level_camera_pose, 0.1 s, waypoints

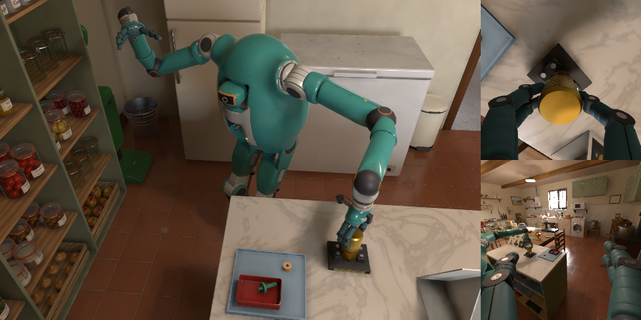R -381 533 1362, 39 7 -92, -92 -1 -39, 126, tips 0 -75 146, 12 74 147, -12 74 147. L 337 942 771, 1 100 1, 80 -1 60, 47, tips 0 33 145, 12 -31 147, -12 -32 147. Base. Camera 1047, -1 63 78, 100 2 0
R405633590539507408408499461126t500500500i500500500m500500500 L584736443501600501580499560047t500500500i500500500m500500500 B500500500

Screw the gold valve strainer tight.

L584736443500600501596499527032t500477492i500519495m500519495
